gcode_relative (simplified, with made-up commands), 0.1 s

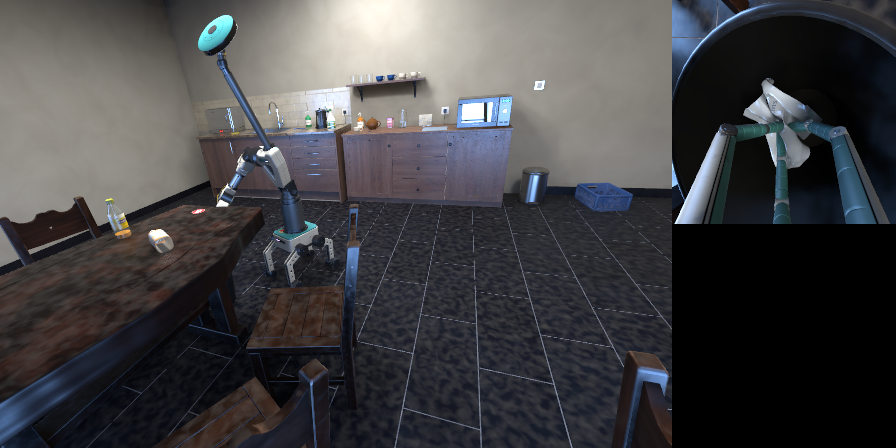R 639 -182 211, 36 2 -93, -93 -3 -36, 4, tips 0 -6 198, 6 8 199, -8 0 198. Base. Camera 1259 1804 1375, -62 -67 -41, -70 71 -9

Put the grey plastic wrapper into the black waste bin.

G91 G1 X3.0 Y0.9 Z-18.8 A0.1 B1.5 C0.1 S0.0
